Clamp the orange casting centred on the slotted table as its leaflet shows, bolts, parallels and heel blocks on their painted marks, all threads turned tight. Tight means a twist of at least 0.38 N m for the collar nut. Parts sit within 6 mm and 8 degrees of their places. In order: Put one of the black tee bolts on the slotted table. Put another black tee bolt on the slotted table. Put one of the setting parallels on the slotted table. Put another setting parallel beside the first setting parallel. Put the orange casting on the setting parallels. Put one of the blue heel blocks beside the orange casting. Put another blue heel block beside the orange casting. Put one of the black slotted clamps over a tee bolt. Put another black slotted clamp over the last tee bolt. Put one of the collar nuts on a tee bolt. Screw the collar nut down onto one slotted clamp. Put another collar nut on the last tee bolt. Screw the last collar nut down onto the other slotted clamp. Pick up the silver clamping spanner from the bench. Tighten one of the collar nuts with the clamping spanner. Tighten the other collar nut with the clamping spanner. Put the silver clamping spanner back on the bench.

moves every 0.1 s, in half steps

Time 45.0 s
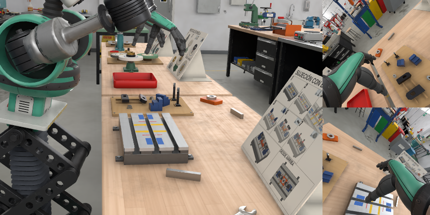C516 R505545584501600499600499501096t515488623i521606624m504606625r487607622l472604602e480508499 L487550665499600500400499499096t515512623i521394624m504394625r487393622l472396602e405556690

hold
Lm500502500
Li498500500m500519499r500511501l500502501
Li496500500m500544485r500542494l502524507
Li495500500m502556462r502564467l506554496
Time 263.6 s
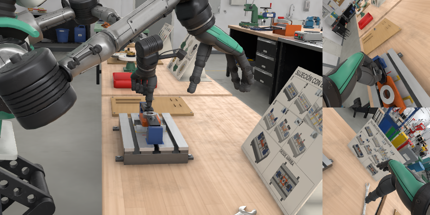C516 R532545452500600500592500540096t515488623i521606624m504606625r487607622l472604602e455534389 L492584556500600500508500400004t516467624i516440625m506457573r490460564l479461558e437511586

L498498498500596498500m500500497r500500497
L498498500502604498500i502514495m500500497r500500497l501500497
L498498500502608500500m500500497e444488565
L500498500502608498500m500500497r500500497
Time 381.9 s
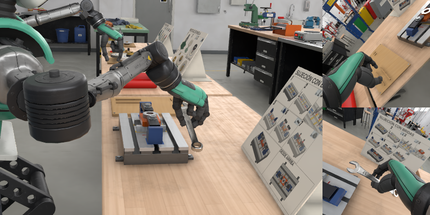C516 R521577490502596528598493517012t515533624i524560626m506560625r490543556l478542551e463542394 L455562636500600500401500514016t515475624i515431625m506457574r490460566l479461560e351536624

R497450573491462493500
R498472597489452489500e569522568
R498490611486446486500i498487495
R498496613486442486500
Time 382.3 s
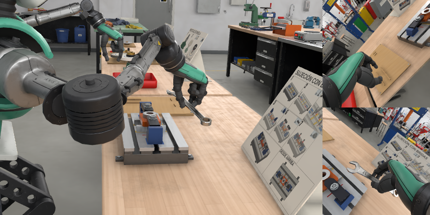C516 R521568508501598520587490548012t515533624i524560626m506560625r490543556l478542551e476546407 L455562636500600500401500514016t515475624i515431625m506457574r490460566l479461560e351536624

R496498613486442486500
R496498613488442485500
R496500613488442483500
R496502613488442483500
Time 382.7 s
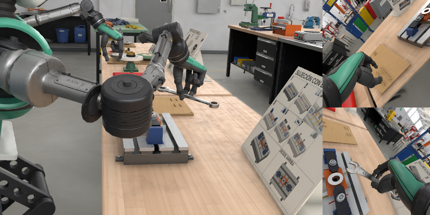C516 R521568530504599511560489579012t515533624i524560625m506560625r490543556l478542551e488550427 L455562636500600500401500514016t515475624i515431625m506457574r490460566l479461560e351536624

R496516601488448487500e528498593
R496532585491456489500
R499546557495470491500
R500550532497484494500
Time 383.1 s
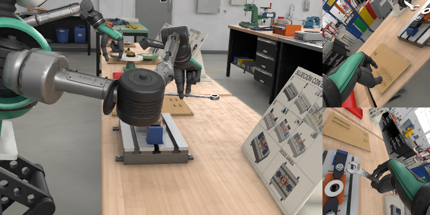C516 R520573548509599505532492594012t515533624i524560625m506560625r490543556l478542551e492550443 L455562636500600500401500514016t515475624i515431625m506457574r490460566l479461560e351536624

R501544512500494498500
R499530504
R500514500
R500504500
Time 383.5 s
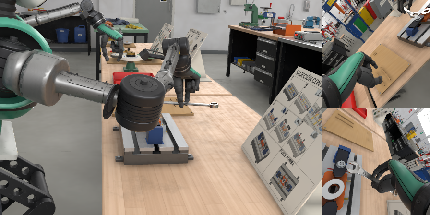C516 R521580549510599505529493595012t515533624i524560625m506560625r490543556l478542551e491553444 L455562636500600500401500514016t515475624i515431625m506457574r490460566l479461560e351536624

hold
R500500498
R500500498
hold
